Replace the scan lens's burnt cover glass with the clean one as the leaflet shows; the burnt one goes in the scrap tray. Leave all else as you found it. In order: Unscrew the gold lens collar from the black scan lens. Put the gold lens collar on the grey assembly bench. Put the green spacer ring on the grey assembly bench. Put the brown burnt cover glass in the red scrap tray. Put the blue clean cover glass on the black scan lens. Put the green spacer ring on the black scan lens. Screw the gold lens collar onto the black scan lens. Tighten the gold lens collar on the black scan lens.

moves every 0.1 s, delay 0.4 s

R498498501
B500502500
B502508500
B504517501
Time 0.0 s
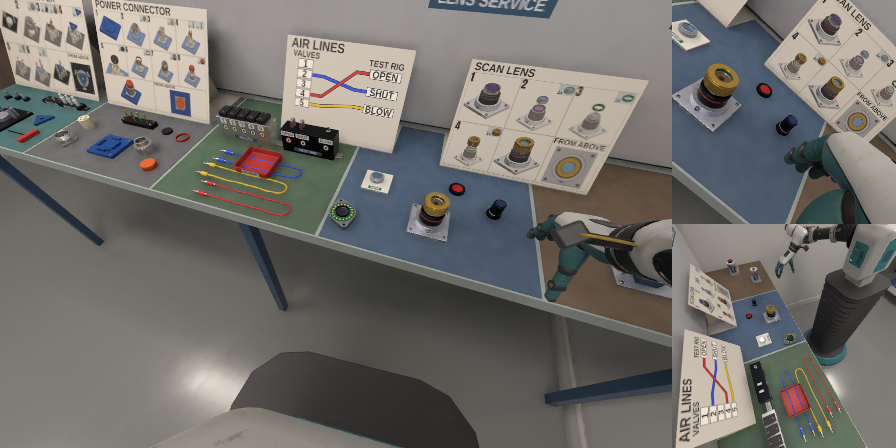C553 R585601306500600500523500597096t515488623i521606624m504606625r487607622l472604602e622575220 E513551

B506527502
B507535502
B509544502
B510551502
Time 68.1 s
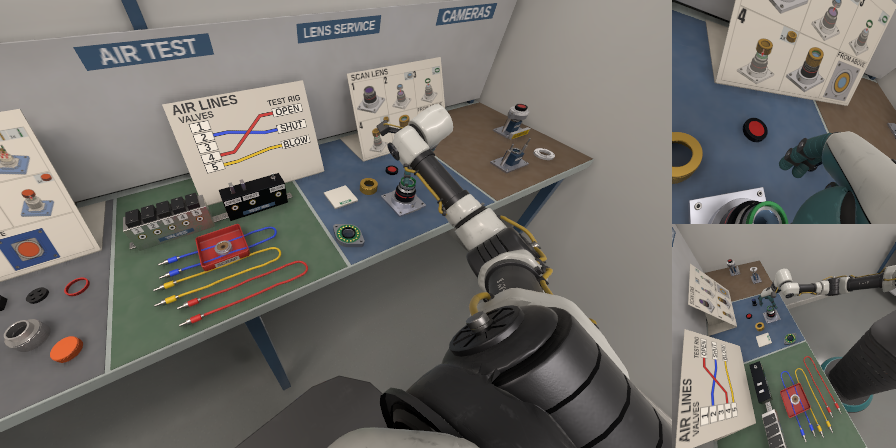C547 R549620416500600500520500598078t515500625i524593625m506594625r490540566l479539559e563599319 E464546

R485533507501491499500t500503500i500496500m500495499r500501498l500501498
R497524501501494500500t500498499i500499500m500500499r500501500l500500501
R500510499t500505500i500499500m500499500r500500499l501500500
Rt500499499i500502500m500502500r500500501l500500501
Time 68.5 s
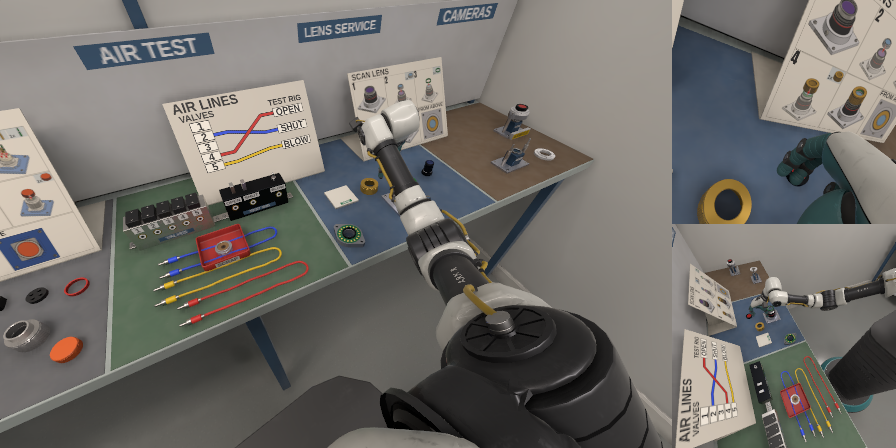C547 R533624425500600499507501600069t515504625i524588625m506588625r490540566l479539559e544599325 E464546

Rt500501500i500501500m500500501
R500498498t500501499i500502500m500501500
hold
hold
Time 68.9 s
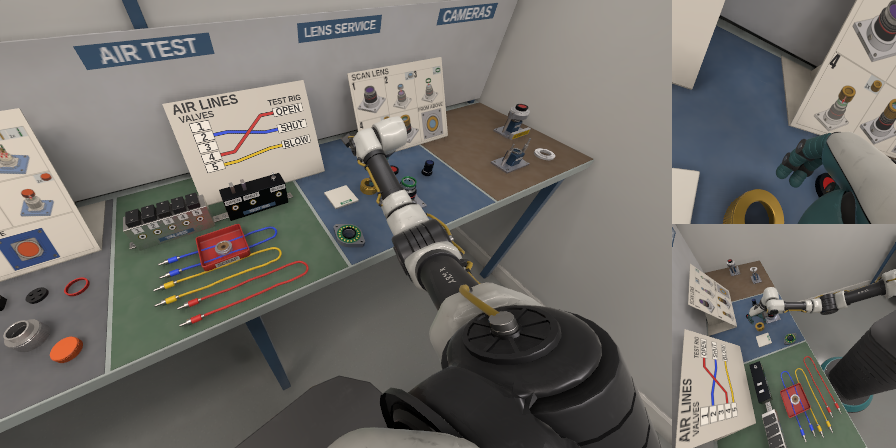C547 R529634428500600500498500600066t515505625i524585625m506586625r490540565l479539559e540600325 E464546

hold
hold
R500507497
R500517497
R500523497
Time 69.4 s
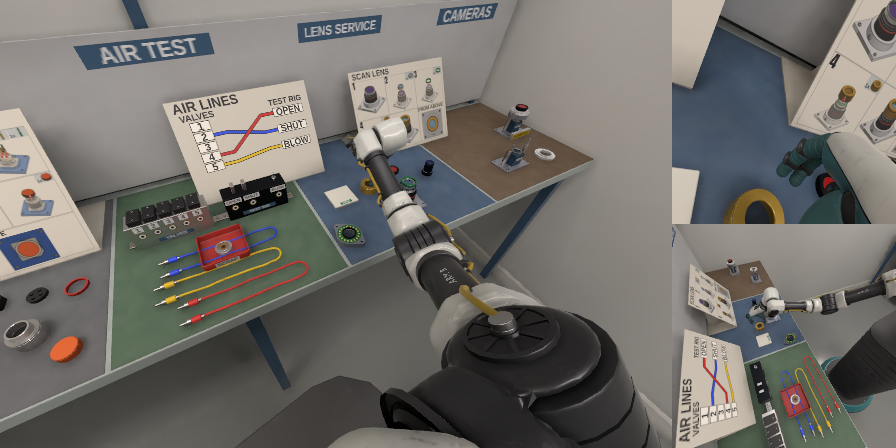C547 R529634428500600500498500600066t516506624i524587625m506587625r490540566l478539559e540600325 E464546

R500519499
R500514499
R499509498
R499503498
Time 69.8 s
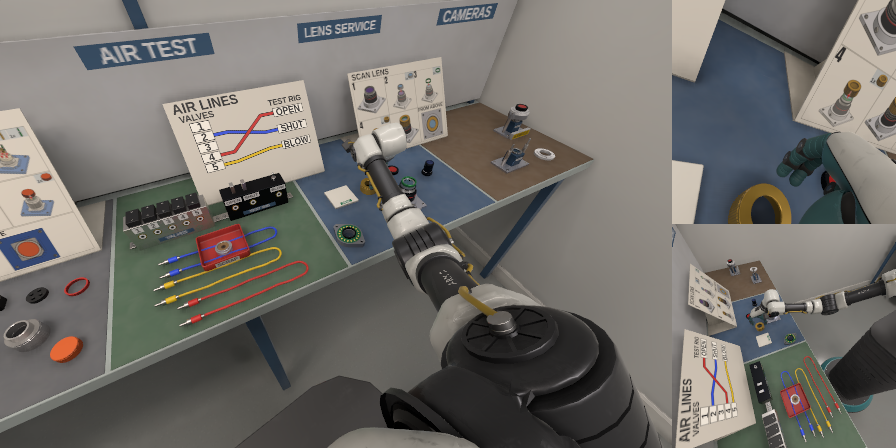C547 R529639427500600500498500600066t515506624i524587625m506587625r490540566l478539559e540602324 E464546

hold
hold
hold
hold
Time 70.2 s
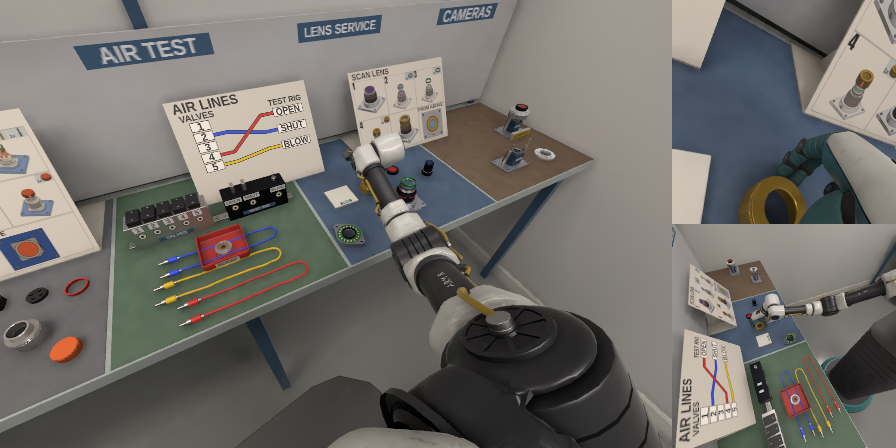C547 R529644427500600500498500600066t515506624i524587625m506587625r490540566l478539559e539603323 E464546

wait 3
Rt500507500i500495500m500495500
hold
Rt500507500i500495500m500495500
Rt499505500i500495500m500495500
Rt499500500i500495500m500500501
Rt500503500i500499500m500499500
Rt501510500i499497500m500496499r500500498l501500499
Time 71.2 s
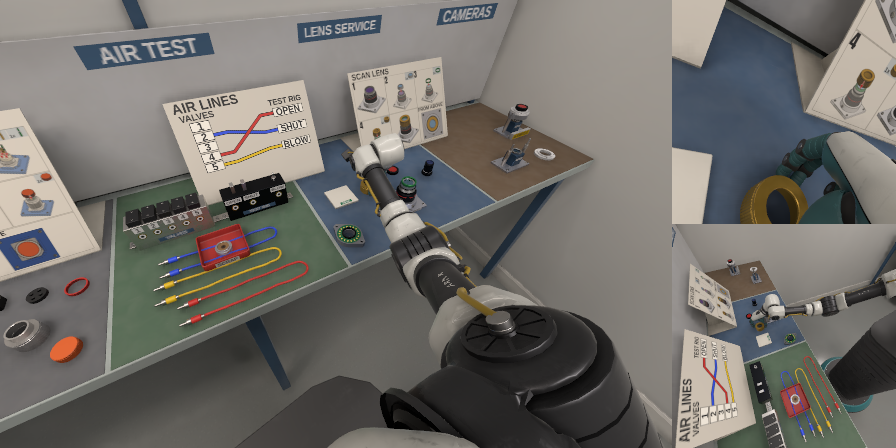C547 R529644427500600500498500600057t516511624i524583625m506583625r490540566l478539559e539603323 E464546

Rt502517498i499494499m500493498r500500497l501500497
R499494499t501518498i499492499m500492498
R499487499t501518497i499490499m500491498r500500497
R499474499500502500500r500500497l501500498
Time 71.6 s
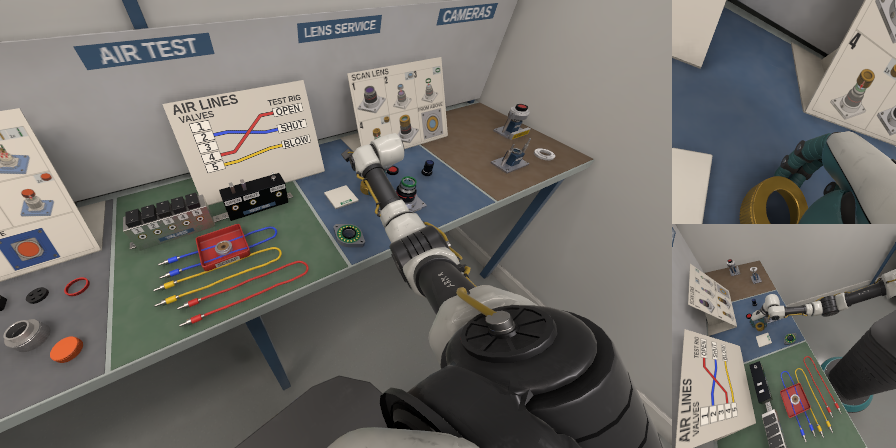C547 R529644427500600500498500600055t515512624i524581625m506582626r490540566l478539559e539603323 E464546

R500461498500504500500l501501498
R503449497500506500500r500500497l500500498
R507442494500508500500l500500498
R520450487500509500500r500500497l500500498
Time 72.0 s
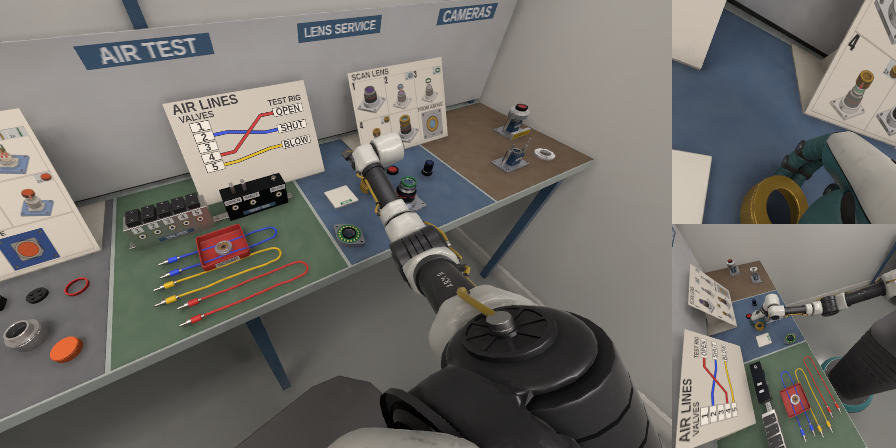C547 R529642427500600500498500600052t515514624i524581625m506581625r490540562l479539556e539602324 E464546

R535468478500509500500
R548486471500508500500
R553494468500508500500r499501498l500501499
R548499471499508500500
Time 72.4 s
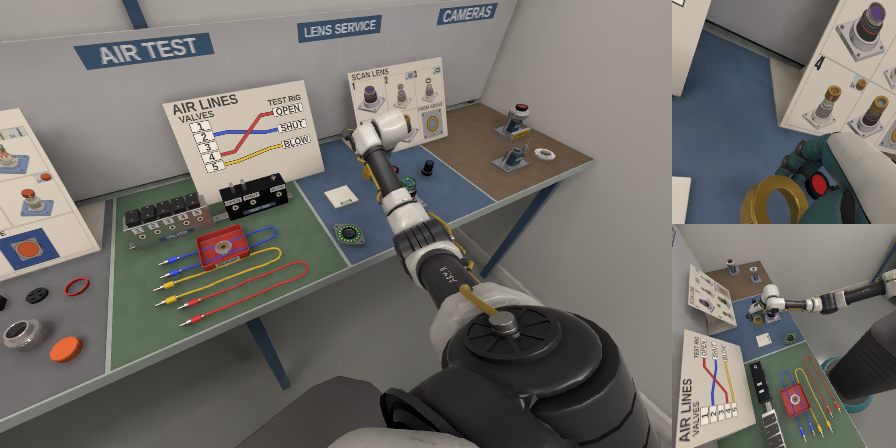C547 R530623426500600500507500600052t515514624i524581625m506581625r491540559l479540554e542599326 E464546

R535504478499507500500
R521506486499505500500m500491499r500502499l500501499
hold
hold
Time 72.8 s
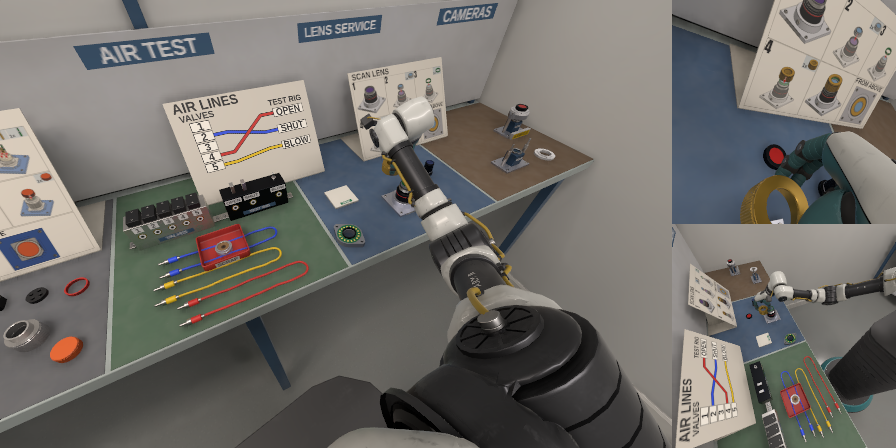C547 R548618416500600501518499598052t515514624i524581625m506581625r490541557l479540552e567597318 E464546

hold
hold
R500498498
hold
